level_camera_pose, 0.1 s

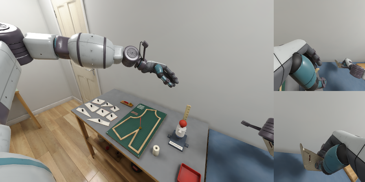R 705 472 281, 38 92 -6, 89 -34 30, 0, tips 22 50 153, 30 65 155, 6 67 154. L 181 199 458, 59 54 -60, -65 -13 -75, 40, tips 21 -28 153, 29 -88 155, 6 -88 155. Base. Camera 650, 0 48 88, 100 0 0
R676618320538592494589466530000t500500500i500500500m500500500 L545550364559554440435487425040t500500500i500500500m500500500 B500500500

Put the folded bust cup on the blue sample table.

R679630319540591494589463526000t504522491i499484493m500494497 Lt500501500
